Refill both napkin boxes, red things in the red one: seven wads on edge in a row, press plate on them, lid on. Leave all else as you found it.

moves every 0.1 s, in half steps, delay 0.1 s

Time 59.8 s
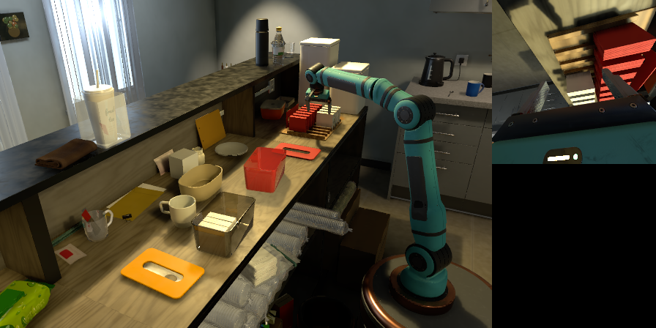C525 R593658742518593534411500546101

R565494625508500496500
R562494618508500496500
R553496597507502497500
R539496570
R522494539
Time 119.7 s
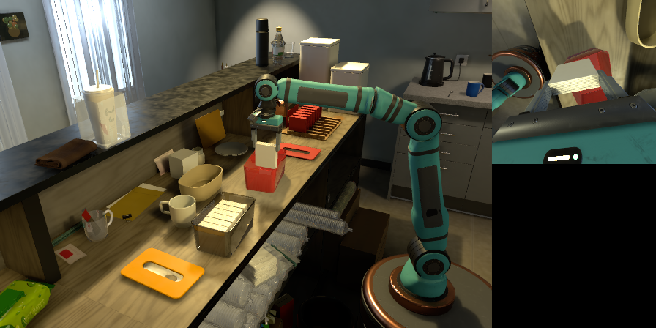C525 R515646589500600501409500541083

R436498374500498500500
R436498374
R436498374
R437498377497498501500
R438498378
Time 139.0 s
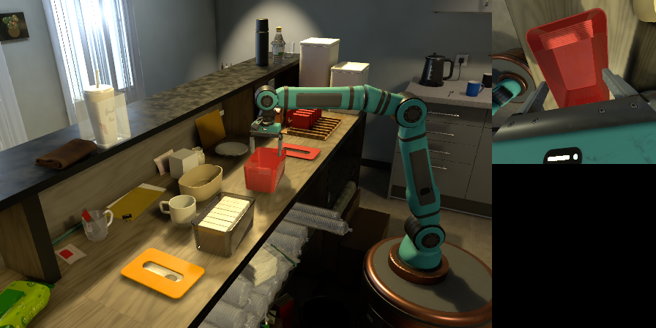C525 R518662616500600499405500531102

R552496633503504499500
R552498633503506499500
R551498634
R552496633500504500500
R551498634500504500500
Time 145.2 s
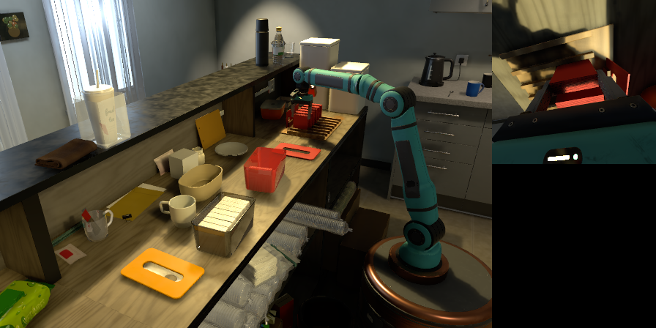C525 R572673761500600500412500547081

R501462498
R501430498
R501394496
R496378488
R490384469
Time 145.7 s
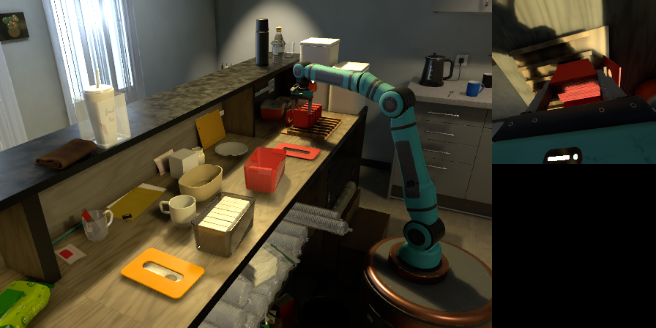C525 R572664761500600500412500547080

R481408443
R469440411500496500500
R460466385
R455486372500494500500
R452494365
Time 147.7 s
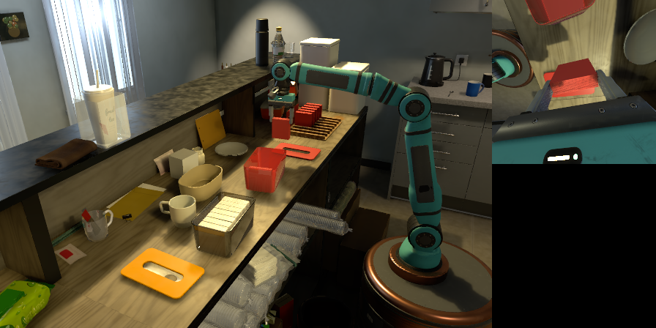C525 R536646663500600500407500536080

R451498367499494502500
R452498368499494502500
R452496368
R452496368497496501500
R452498368497496501500
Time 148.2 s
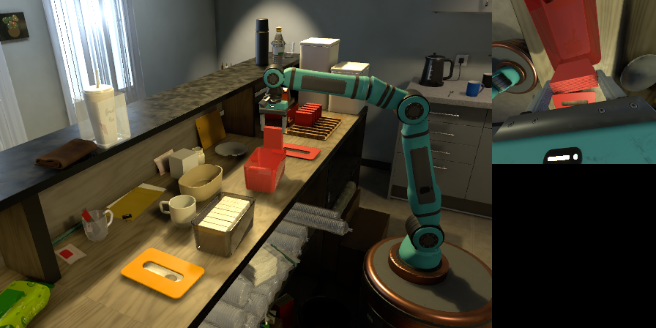C525 R525646635500600501406500533080

R455498372497494501500
R458498381
R466498404500496500500
R477496431
R489496463
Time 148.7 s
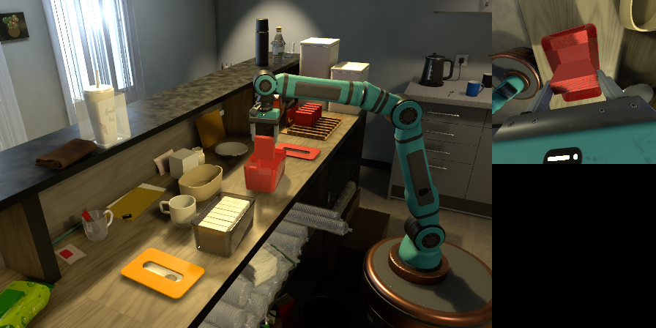C525 R515647609500600500405500530080

hold
hold
hold
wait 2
R505498503
R504498505
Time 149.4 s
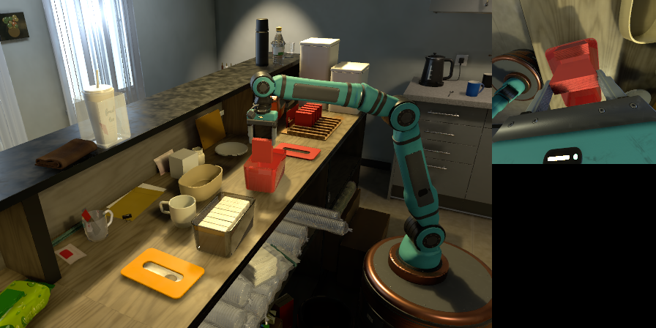C525 R513646604500600500405500530080

hold
hold
hold
R503520499
R504546498
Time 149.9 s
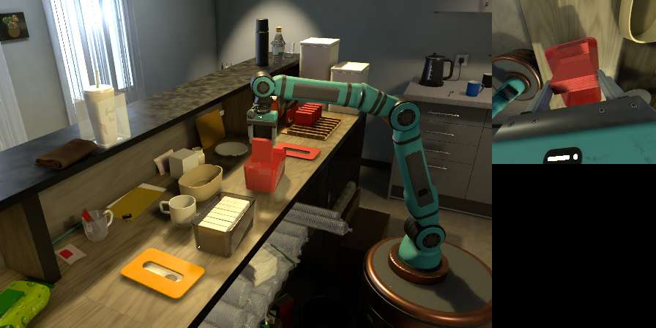C525 R513647605500600500405500530080

R504576498
R503588499
R503586499
R503576499
R502562497
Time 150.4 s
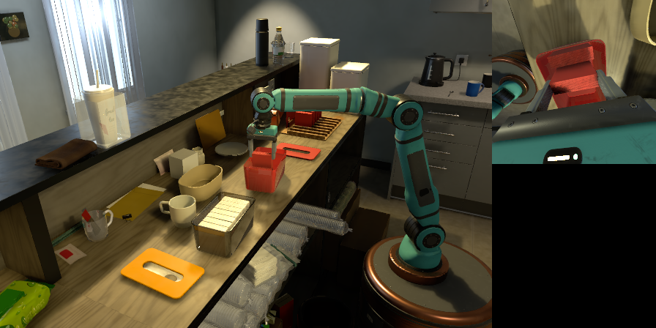C525 R513663604500600500405500530080

R502552497
R501542496
R501532496
R502518497
R503508499499500502516
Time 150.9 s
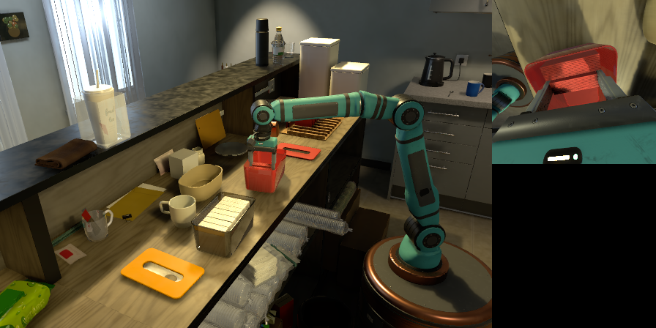C525 R513674603500600500405500530080

hold
hold
hold
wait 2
R503468499
R503440502
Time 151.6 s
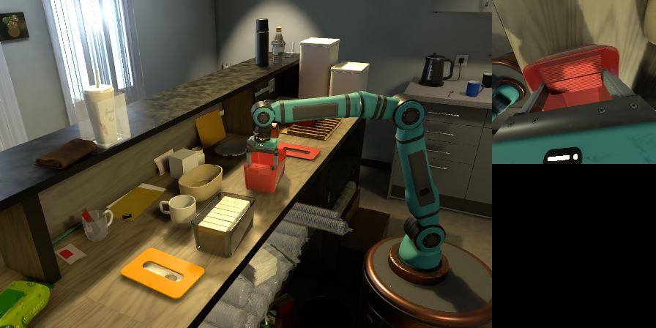C525 R513674603500600500405500530096

R509424516
R517432536
R527456570
R540476598500502500505
R547492622500504500500
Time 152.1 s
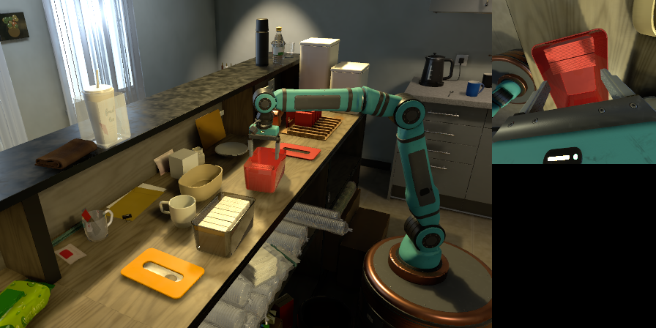C525 R516662610500600500405500530096

R553496631500506500500
R554498634
R555496635500504500500
R555498635501504498500
R554498637503504499500
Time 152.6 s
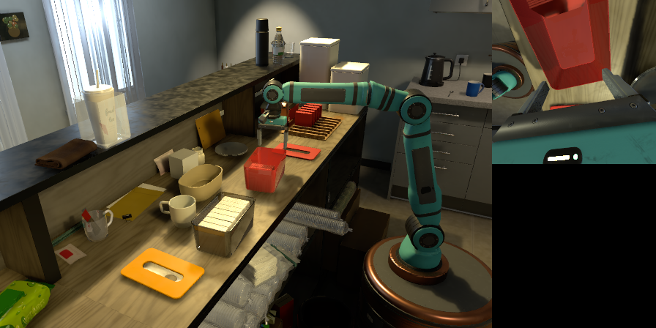C525 R526662638500600499406500533101

R555498635503504499500
R554498637502504501500
R555496635500506500500
R555496635
R555498635501504498500
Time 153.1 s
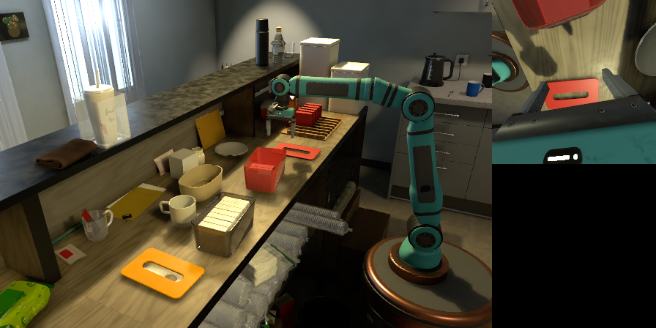C525 R537662666500600499407500536101

R554498634503504499500
R553498635503504499500
R554498634502504501500
R554498634502504501500
R554498634501504498500
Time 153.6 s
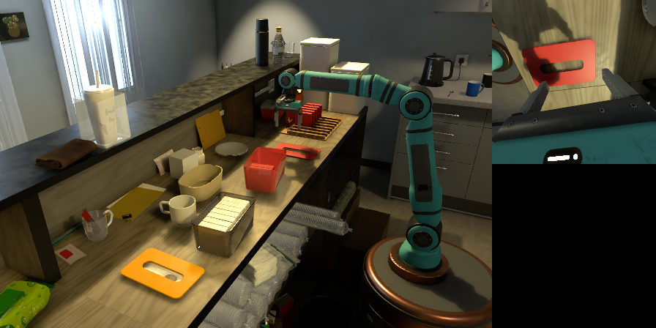C525 R548662695500600499408500538101

R553498635501504498500
R553498635501504498500
R553498635502506501500
R554496634
R552498633503506499500
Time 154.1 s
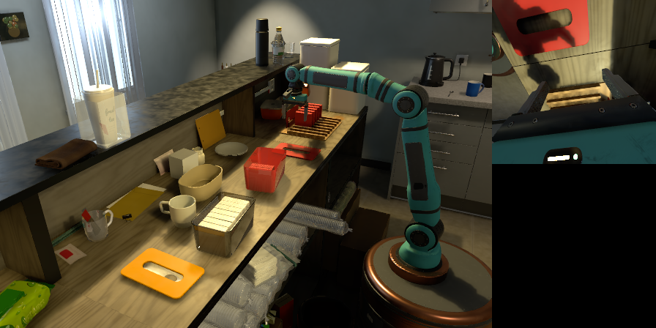C525 R559662724500600499409500542101

R552498633
R552498633501504498500
R552498633500504500500
R552498630500504500500
R549498623503504499500
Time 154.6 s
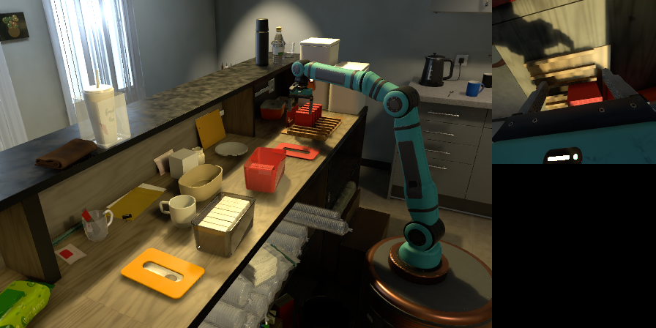C525 R570662753500600499410500544101

R542498602503504499500
R532498573
R517496539
R509496516
hold
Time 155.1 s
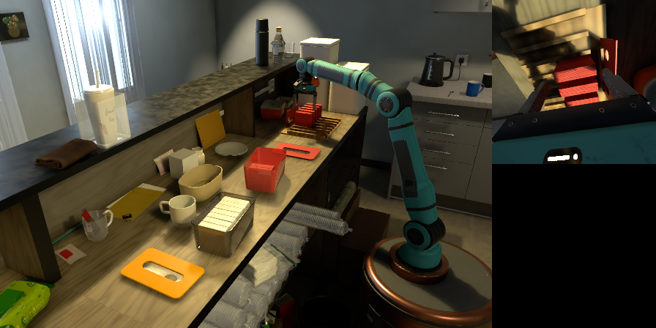C525 R577662771500600500411500546101

hold
hold
hold
R499498494
R497496493
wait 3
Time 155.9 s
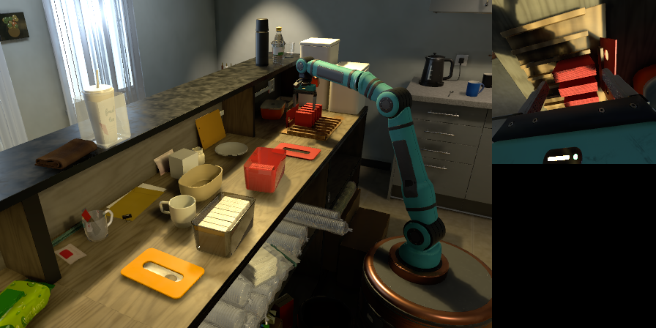C525 R577662770500600500411500546101

R501518498
R501536498500502500500
R501548498
R499546497
R501538496
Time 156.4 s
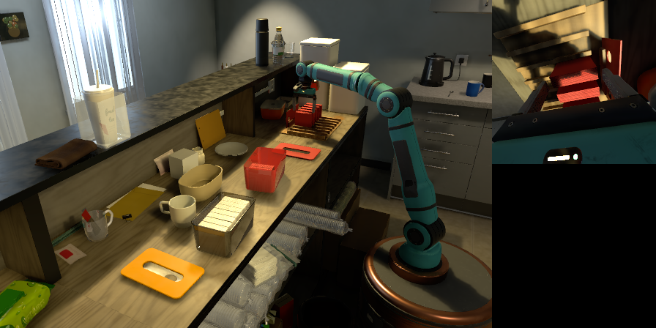C525 R576668771500600500412500547101

R501530496
R502518497
hold
hold
R501498498500500500483
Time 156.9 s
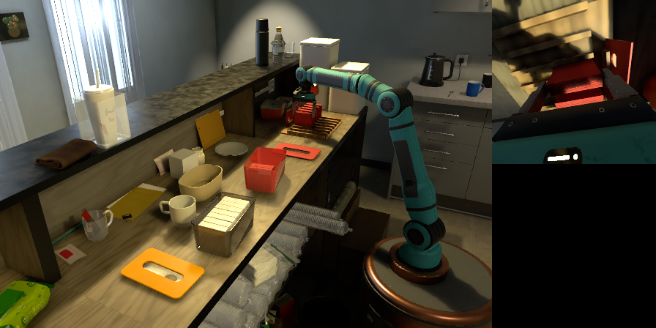C525 R577674770500600500412500547101

hold
hold
R499498497
hold
hold
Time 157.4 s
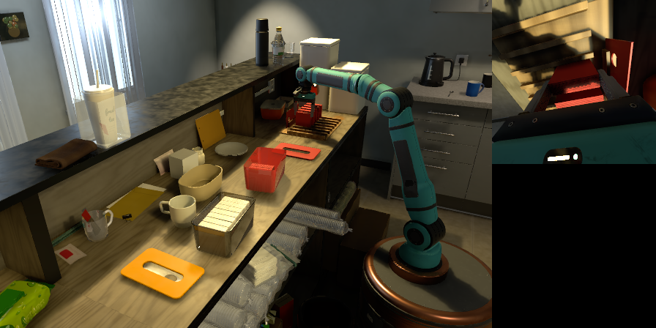C525 R577674770500600500412500547085

R499496497500500500497
R501496498500500500496
R501496498500500500509
R502496497500500500497
R501482496
R501454496
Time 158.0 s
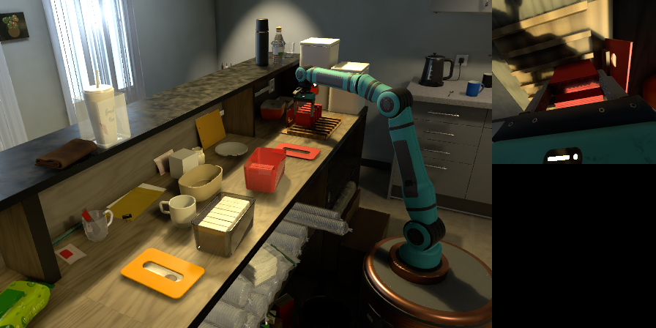C525 R576673771500600500412500547083

R498422492
R492396483
R483388464
R471392439
R462412414500498500500
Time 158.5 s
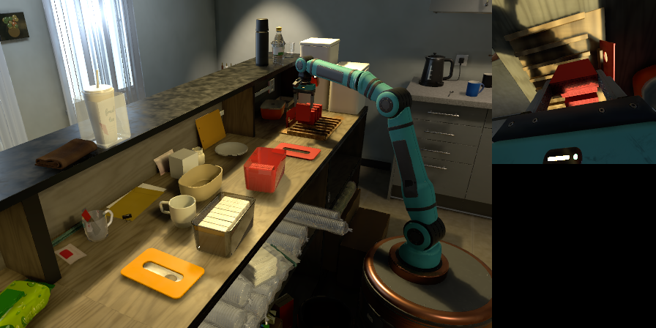C525 R575659768500600500412500547081

R456438390
R452466375500496500500
R451484370500496500500
R451494367500494500500
R451496367
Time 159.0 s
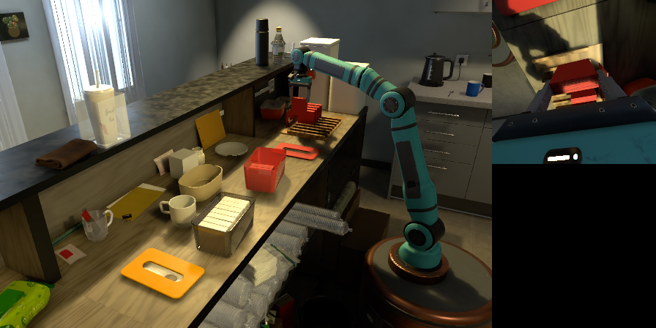C525 R566646747500600500411500545081

R452498365499494502500
R452496365
R452498365499494502500
R452496365
R452498365500494500500
